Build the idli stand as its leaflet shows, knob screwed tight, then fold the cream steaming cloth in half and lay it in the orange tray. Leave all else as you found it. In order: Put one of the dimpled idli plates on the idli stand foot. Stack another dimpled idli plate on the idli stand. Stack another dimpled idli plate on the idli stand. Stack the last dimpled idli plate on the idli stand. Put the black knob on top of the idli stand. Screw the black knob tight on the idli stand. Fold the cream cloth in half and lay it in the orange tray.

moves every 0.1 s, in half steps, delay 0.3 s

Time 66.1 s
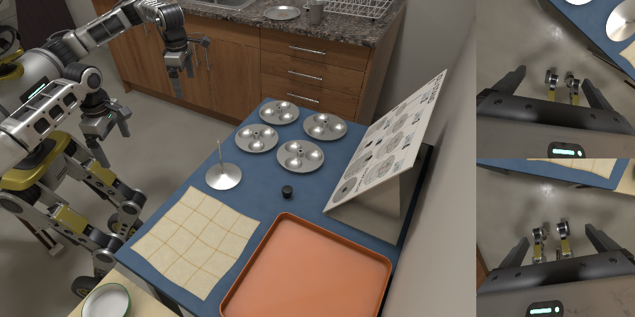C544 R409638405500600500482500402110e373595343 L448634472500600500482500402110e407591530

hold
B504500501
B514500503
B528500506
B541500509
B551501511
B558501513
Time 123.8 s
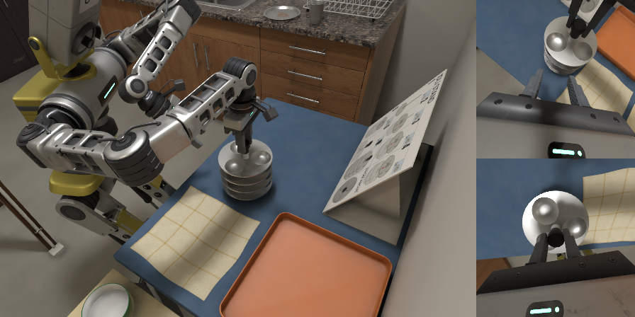C544 R495642406500600499430499428030e446597354 L465641416566575496493501400048e455578481

R502514497501614498500
R502514497499614497500
R504514498499614497500
R504514498499614497500
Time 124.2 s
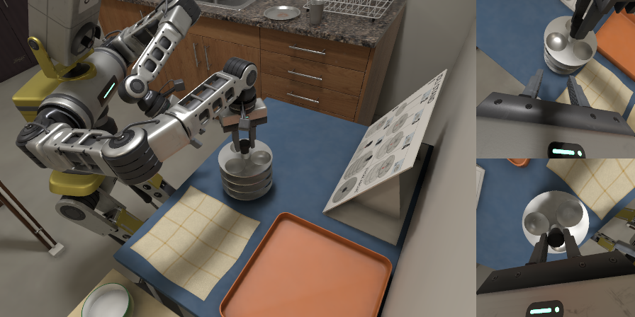C544 R494642406499600500400499502030e446595354 L465641416566575496493501400048e455578481

R504514498499614497500
R505514496498612499500
R505514496498612499500e496486502
R505514496498614499500
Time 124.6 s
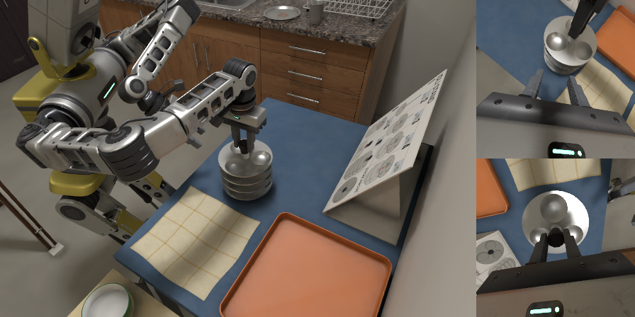C544 R494642406500600500426499568030e445594354 L465641416566575496493501400048e455578481

R506514494498614499500
R506514494498614499500
R506514494498614499500
R506514494497614501500
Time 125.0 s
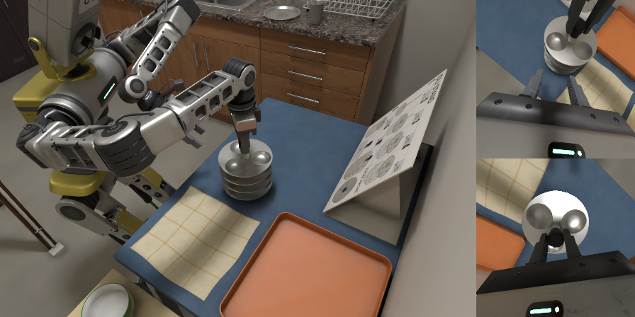C544 R494642407500600501499499600030e444591354 L465641416566575496493501400048e455578481

R507514493497614501500
R505514492498612499500
R504514493497606501500e495484504
R503514492499598502500
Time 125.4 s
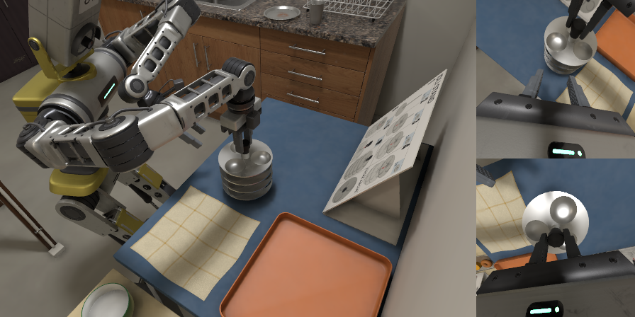C544 R494642407500600501579499561030e444588355 L465641416566575496493501400048e455578481

R500514496499588502500
R500514496499574502500
R500514496499562502500
R500514496500540500500
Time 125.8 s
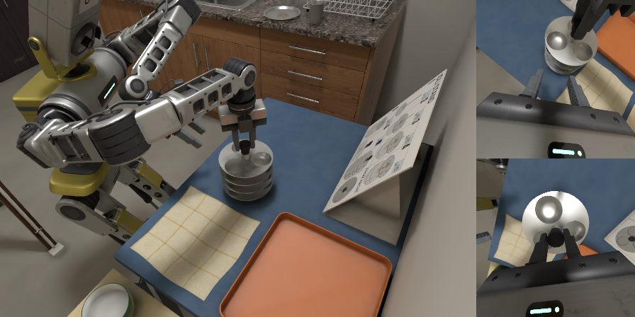C544 R495642406501600500600499497030e443585356 L465641416566575496493501400048e455578481

hold
R501514498499508502500
hold
hold
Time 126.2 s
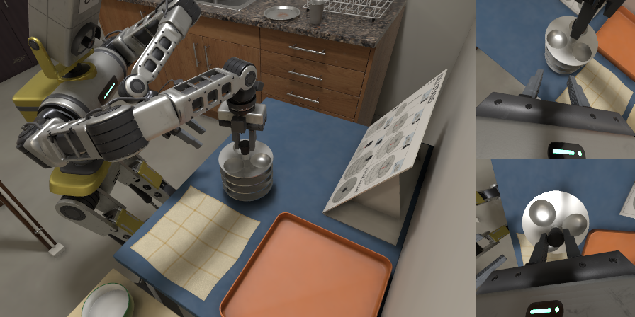C544 R495642406501600500596499472030e443584356 L465641416566575496493501400048e455578481

R499508497
R499502497500508500516
hold
hold
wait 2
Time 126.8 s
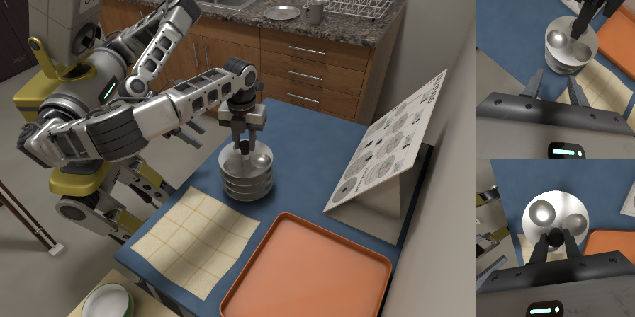C544 R495643406501600500595499470046e442584356 L465641416566575496493501400048e455578481

hold
R500476500
R500454500
R499448502
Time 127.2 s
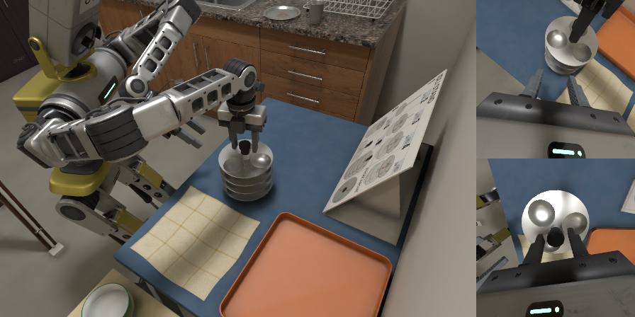C544 R495643406501600500595499469046e442584356 L465641416566575496493501400048e455578481

R500460500
R502476501
hold
R500500500
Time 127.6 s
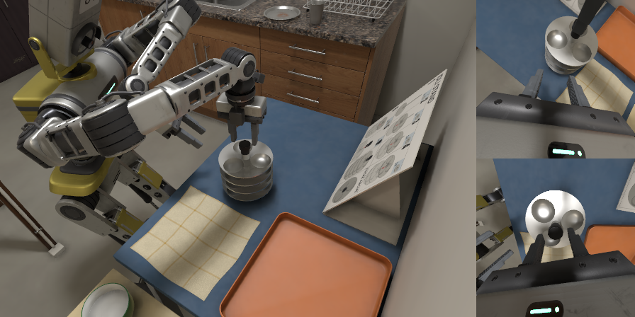C544 R495634406501600500595499468046e441580357 L465641416566575496493501400048e455578481

hold
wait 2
B502500495
B508500481
B516500464
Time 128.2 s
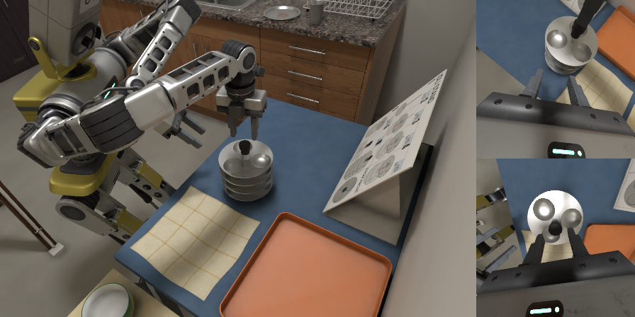C544 R495632406501600500595499468046e441580358 L465641416566575496493501400048e455578481

R502502497 L502502497 B520499454
B519499457
B513499471
hold
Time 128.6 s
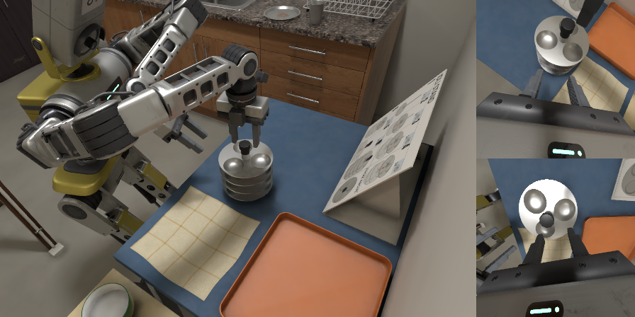C544 R497632392501600500591499458046e439580351 L469641405565575489483501402048e464578473

R500500504 B500500499
B500500499
R500500500 B502500496
B503500494
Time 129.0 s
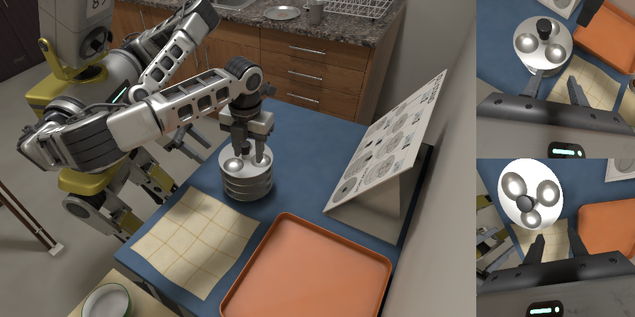C544 R497632387501600500589499455046e437580347 L469641401565575487479501402048e469578467

B503500493
B504500492
B504500490
L502500501 B505500489
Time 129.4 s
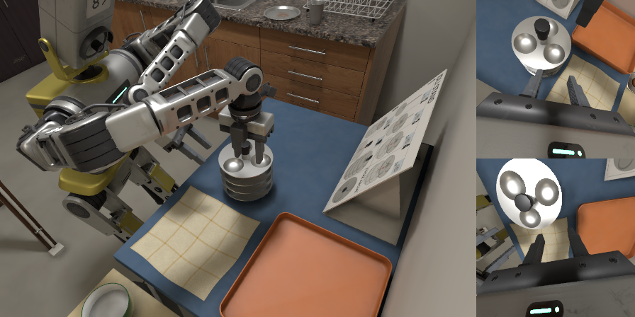C544 R497632385501600500589499454046e437580346 L470641400565575486478501403048e470578466

B506500488
B506500486
B506500485
B507500485
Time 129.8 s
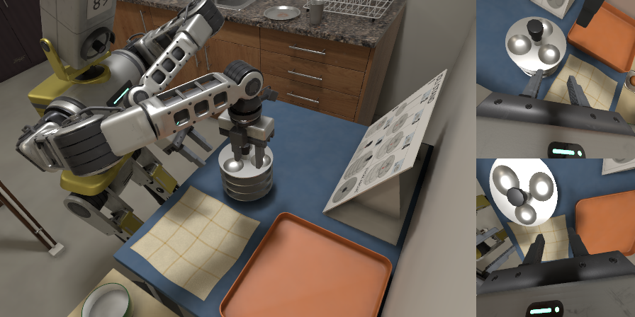C544 R497632380501600500587499450046e435580344 L470641396564575483474501403048e473578463

B507500484
B507500483
B508500483
B508500483
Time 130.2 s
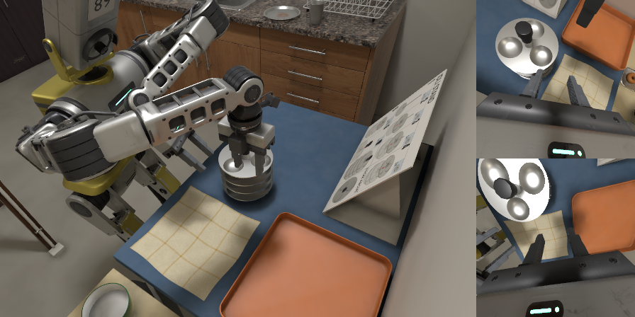C544 R497632374501600500584499446046e434580341 L471641391563575480469501405048e477578458

B508500483
B508500482
B508500482
B507500483
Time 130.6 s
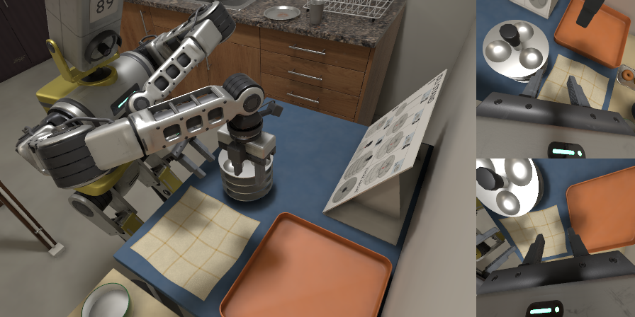C544 R497632368501600500582499442046e432580337 L472641386562575478465501406048e481578452

B507500483
B508500483
B508500484
B507499485
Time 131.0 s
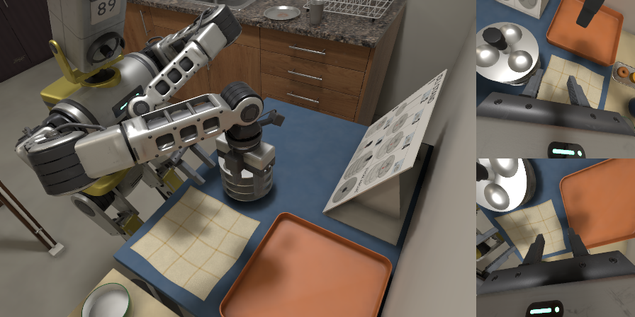C544 R496632362501600500579499438046e429580334 L472641381561575474460501408048e484578446

B506499485
B506500486
B505500488
B505500489
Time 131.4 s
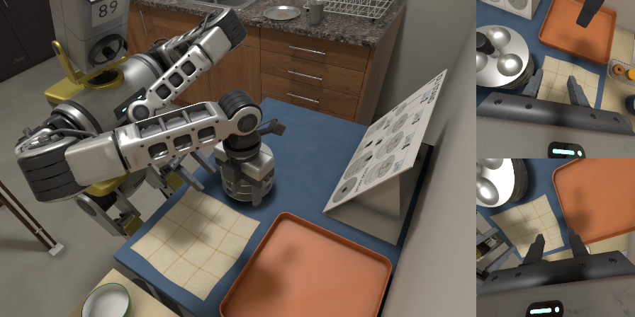C544 R495632355501600500576499435046e427580331 L472641376560575471456501410048e487578440

B505500490
B504500491
B503500492
B502500494
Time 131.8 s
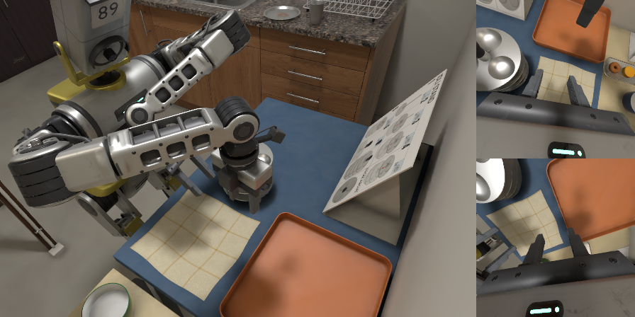C544 R494632351501600500573499432046e425580329 L471641372559575469453501412048e489578436

B502500496
B502500497
hold
hold
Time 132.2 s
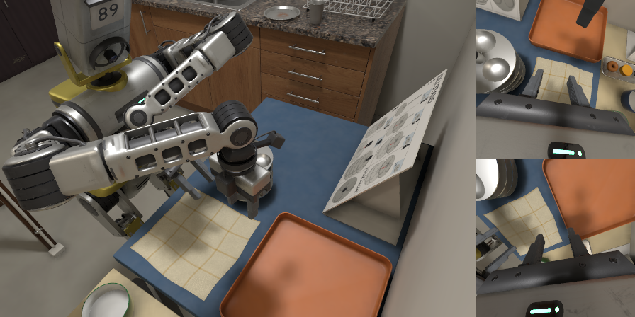C544 R494632349501600499572499431046e424580328 L471641370558575468451501413048e490578434

hold
hold
hold
hold
hold
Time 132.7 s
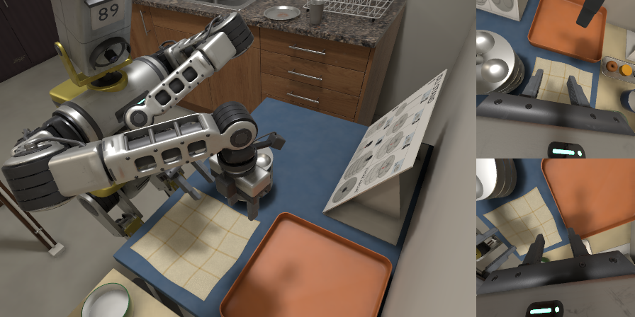C544 R494632348501600499572499430046e424580328 L471641370558575468451501413048e491578433

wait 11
R477514488497464501500 L502512508503480507500
R453528477495428504500 L506526516506458513500
R439536469495408504500 L506538520505446518500
R436538467493398503500 L507540523504440519500
R434538465490394501500 L506542525503436521500
R434540465490394501500 L504542524501434522500
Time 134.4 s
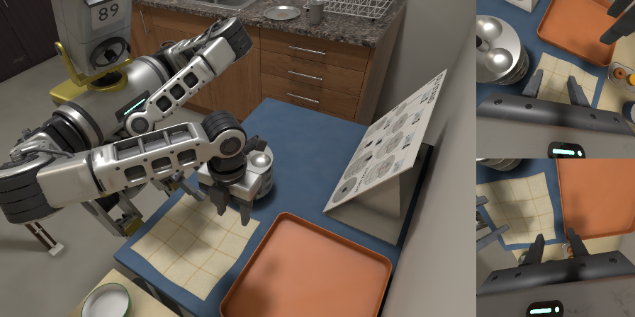C544 R484638343500600496597499477046e418583322 L472647374556582489480500402048e490581430

R437540469491394499500e425528462 L503542521496434521500
R438540470492394497500e417530466 L504540519493436522500
R440538476493394496500e412538470 L502540520492436521500
R444540481494394494500e415544477 L501540517488436519500
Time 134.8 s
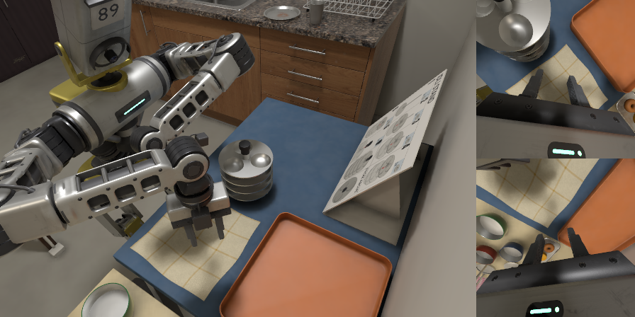C544 R470647336507599491585499553046e403589312 L473656378542590513529500404048e492589427

R450540492495394492500e418542484 L500540514487438518500
R454540502498392492500e423538491 L501538513486440515500
R459540512500392493500 L502530511488450511500
R465540518501394491503 L501522506490464508500
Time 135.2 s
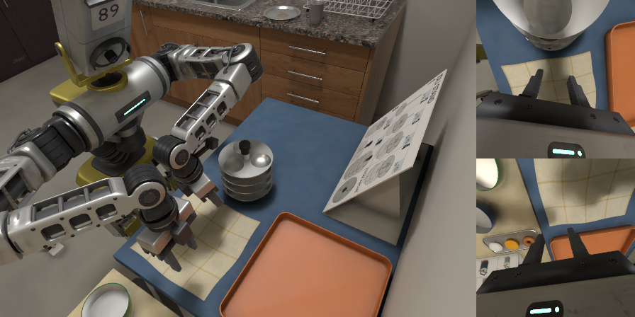C544 R458655333518598497521499598046e384598307 L473665382520596520569500428048e498596431

R468540527503394492500 L501512503495480504500
R470538533503396492500 L499504502497494501500
R475532532504410493500 L500500500
R481524526505432496500
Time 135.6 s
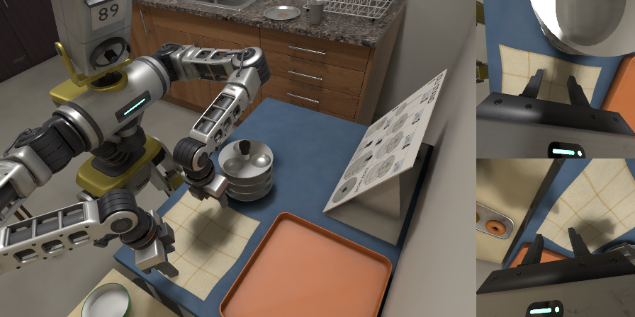C544 R450664338520597513445499584049e372606307 L474669383511598518584500446048e502600435

R491514514504462498500
hold
R500500500500498500500
Re500492500
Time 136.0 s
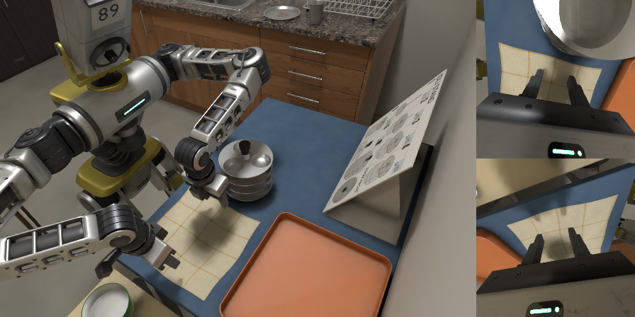C544 R447669342515596524416500554049e371609307 L474669383511598517584500446048e502600435

hold
hold
hold
hold
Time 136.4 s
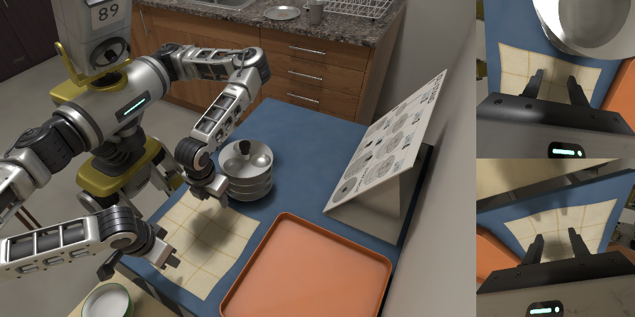C544 R447668342515596524416500554049e371608307 L474669383511598517584500446048e502600435

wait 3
R491518506500502500500 L497520508500502500500
R484538511499504502500 L496538514
R485546509 L496546514502502501500
R490544505498502499500 L497542508
R494538501 L498538503500502500500
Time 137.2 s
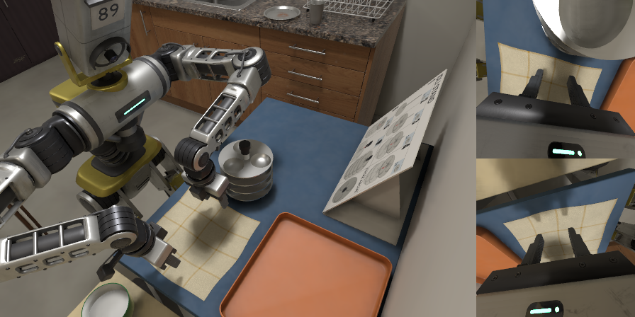C544 R446671343515596523417500555049e370609307 L473672384512598517583500445048e502602436

R497530501 L499528502
R500516500 L499516502
R500506500500500500489 L500506500500500500489
R502506501
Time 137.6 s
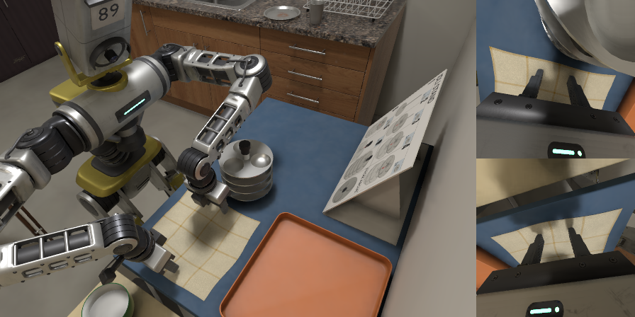C544 R444680344515596522417500556049e370612307 L473680386512598518583500444048e503606435

R502504501500500500490 L501506498500500500490
R504504500500500500490 L499506497
R503504502500500500490 L499506497500500500490
R503504502500500500490 L498506496499500502490
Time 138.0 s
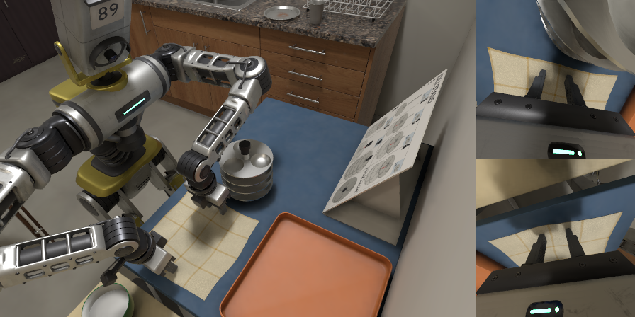C544 R444681344515596522417500556035e370612307 L473681386512598517583500444028e503606435

R503504502500500500490 L498506496499500502490
R503504502501500498491 L498506496500500500491
R502504504501500498492 L500506496500500500495
R504504505502500501495 L499506494500500500495
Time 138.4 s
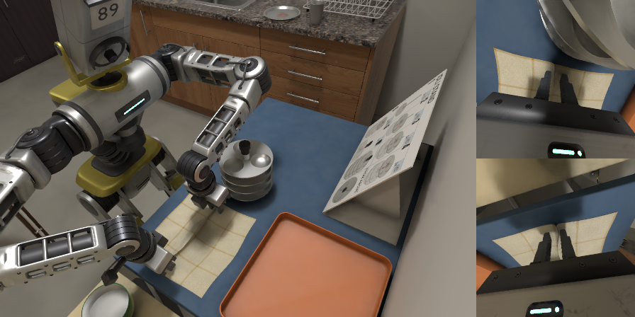C544 R444681345515596522417500556015e371612306 L472681386511598517583500444009e502606435

hold
L500506496
R502504501501500498500 L500506496499500502500
hold
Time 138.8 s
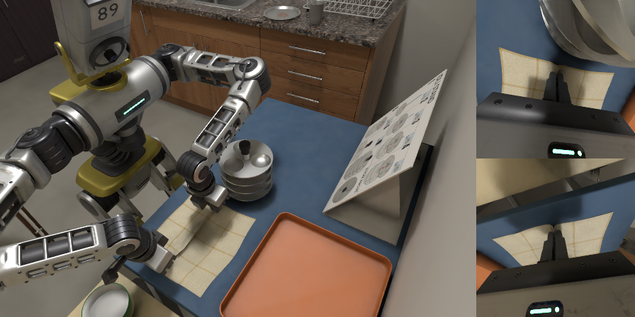C544 R444681345515596522417500556002e371612306 L472681385512598518583500444002e502606434

hold
hold
hold
R503474499 L500476496
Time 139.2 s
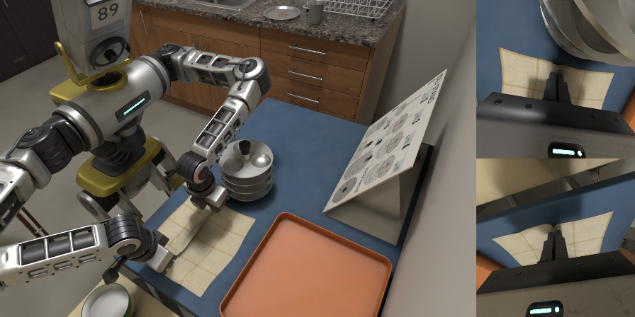C544 R444681345515596522417500556002e371612306 L472681385512598518583501444002e502607434

R503444499 L502444497
R500422500 L502422501
R498418499 L501418503
R499418497e495472504 L501418503
R499418497 L503418502
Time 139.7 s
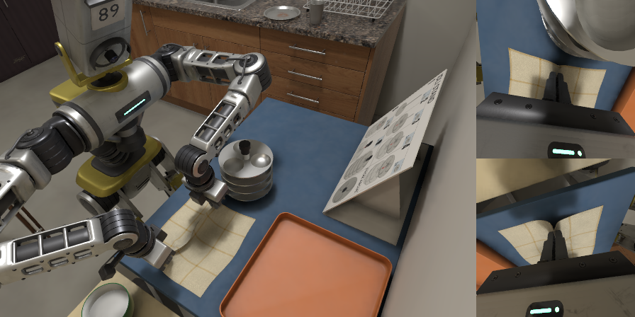C544 R445671345515596523417500556002e369609307 L472671385511598517583500444002e502601436

R498418499 L503418502
R499418497 L503418502
R506418494497500501500 L508418498496500500500
R517420492493500500500 L519420493490500501500e497460527
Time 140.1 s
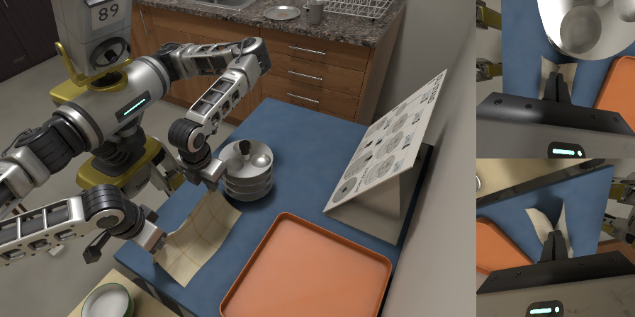C544 R444653345516596523417500556002e368604307 L473653385511598517583500444002e502592439

R541430483483502501500 L540428485479500503500
R561444475474502500500e568446505 L557446477469500504500
R571486469471502498500 L569486470462500504500
R570530468471500498500 L569528470462498504500
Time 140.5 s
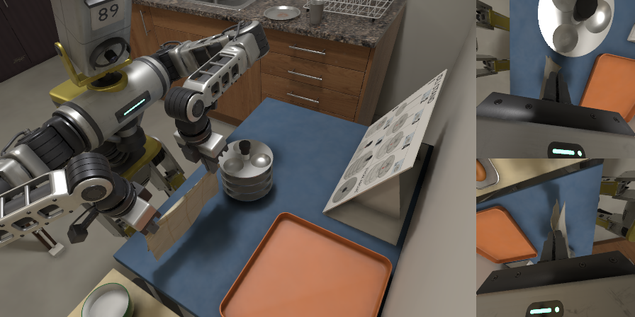C544 R450634342516598514418505557002e375598308 L479634383510599506583495444002e502585444

R562566473475500498500 L559562474466498505500
R552578478478500498500 L550574477472498503500
R538572481482500498500 L537568483477498502500
R528554485487500499500 L526552488483498501500
